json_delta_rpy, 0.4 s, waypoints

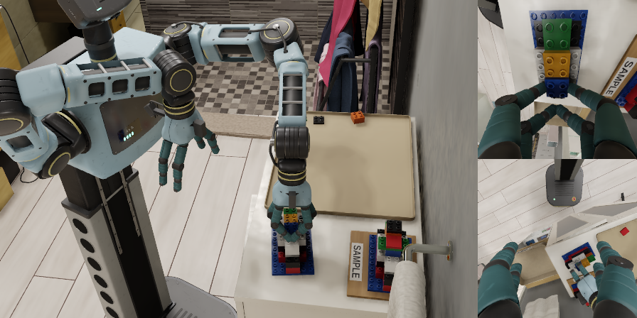R 338 -85 285, 0 0 -100, 0 100 0, 112, tips 19 -66 131, 19 66 131, -19 66 131, -19 -66 131. L 526 0 93, 9 -22 -97, 86 51 -3, 24, tips 19 20 129, 19 -21 130, -19 -6 129, -19 3 129. Base. Camera 984 -759 1062, -47 61 -64, 83 55 -8

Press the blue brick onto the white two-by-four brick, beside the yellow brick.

{"right": {"position": {"x": -0.4, "y": 0.2, "z": 0.1}, "rotation": {"roll": 0.0, "pitch": -0.1, "yaw": 0.0}}, "left": {"position": {"x": 0.1, "y": -1.7, "z": -16.2}, "grip": 0.09, "thumb": {"thumb_x": -0.1, "thumb_y": -29.1, "thumb_z": -14.1}, "index": {"index_x": 1.0, "index_y": 46.0, "index_z": -33.0}, "middle": {"middle_x": 0.0, "middle_y": 37.8, "middle_z": -33.0}, "ring": {"ring_x": 0.0, "ring_y": -36.8, "ring_z": -33.7}}}
